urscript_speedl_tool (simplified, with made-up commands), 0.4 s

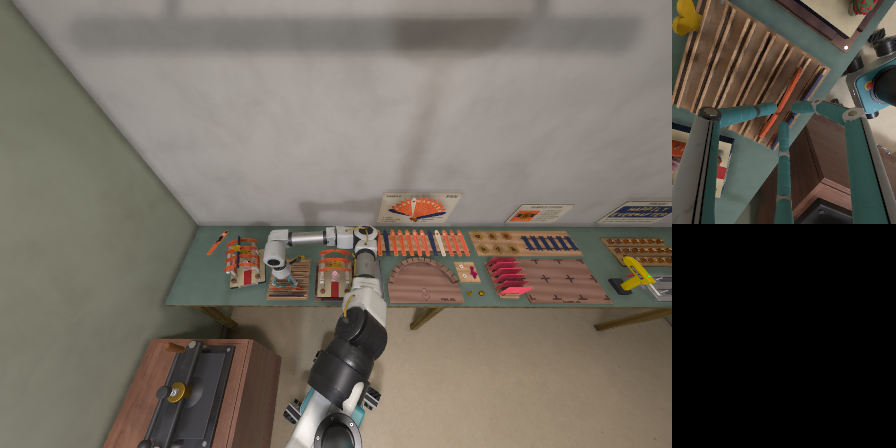R -232 1051 421, 1 100 0, 0 0 -100, 22, tips 0 -17 200, 15 9 199, -15 8 199. Base. Head -59 53. Camera 1152, 0 80 60, 100 0 0

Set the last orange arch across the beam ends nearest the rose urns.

speedl(in_tool([-0.006, 0.000, 0.028, -0.01, -0.01, 0.00]), a=5)
rq_move(223)
set_thumb([0.000, 0.000, 0.000])
set_index([0.000, 0.000, 0.000])
set_middle([0.000, 0.000, 0.000])
set_base([0.000, 0.000, 0.000])
set_head([0.00, 0.00])
